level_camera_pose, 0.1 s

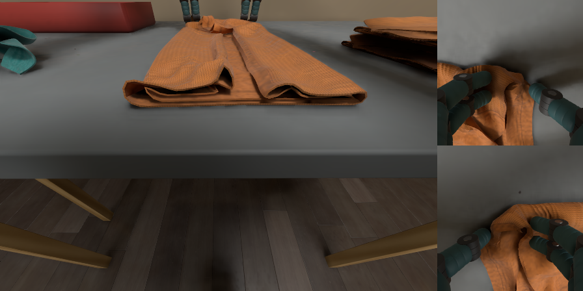R 72 40 509, -5 100 -6, 1 -6 -100, 41, tips 0 -30 145, 12 29 147, -12 28 146. L -64 40 508, 6 100 -7, -1 7 100, 39, tips 0 29 145, 12 -28 147, -12 -28 146. Base. Head 0 45. Camera 859, 0 71 71, 100 0 0
R518510377495600494501494400041t500500500i500500500m500500500 L484510377506600493499507600039t500500500i500500500m500500500 B500500500 E500500

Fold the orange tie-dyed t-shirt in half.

R518511377495600493501493400033t500505500i500495500m500495500 L484510376506600493499507600032t500496500i500505500m500505500
